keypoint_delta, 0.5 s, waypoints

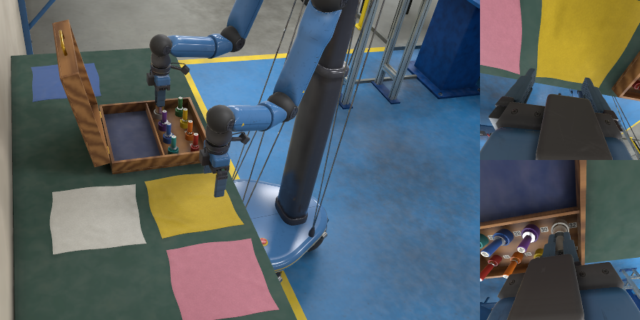R -170 1082 1590, 0 100 0, -34 0 94, 16. L 39 1031 1129, 0 100 0, -35 0 94, 94. Base. Camera 1162, 7 64 77, 99 -11 0

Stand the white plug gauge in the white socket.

R500520500494499514504499485 L500500500 B500500500
